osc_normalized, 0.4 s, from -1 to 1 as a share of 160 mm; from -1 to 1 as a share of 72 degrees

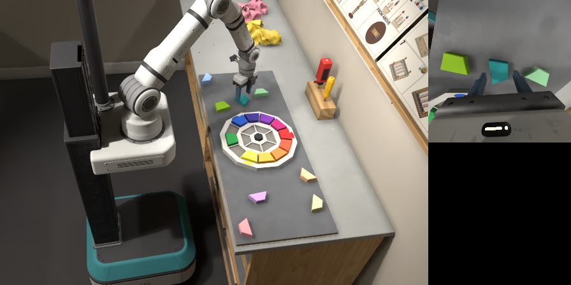R 524 258 58, 0 -1 -100, 84 55 0, 59. Base. Camera 26 -1119 1311, 18 65 -74, 98 -20 6

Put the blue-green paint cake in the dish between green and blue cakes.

[-0.002, -0.004, -0.101, 0.000, 0.000, 0.000, 0.65, 0.000, 0.000, 0.000]
